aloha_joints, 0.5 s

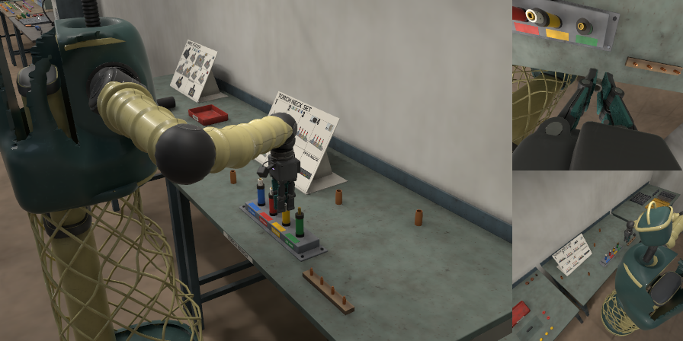R joints 140 85 25 136 81 77 -133, 464 -409 192, 0 -1 -100, 5 -100 1, 12. Torso joints 820. Base. Camera -44 -1700 957, 29 86 -43, 94 -34 -5
[2.435, 1.480, 0.432, 2.371, 1.414, 1.336, -2.321, 0.11, 0.820, 0.000, 0.000, 0.000]

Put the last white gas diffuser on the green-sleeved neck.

[2.251, 1.216, 0.547, 2.284, 1.494, 1.144, -2.220, 0.07, 0.826, 0.000, 0.000, 0.000]
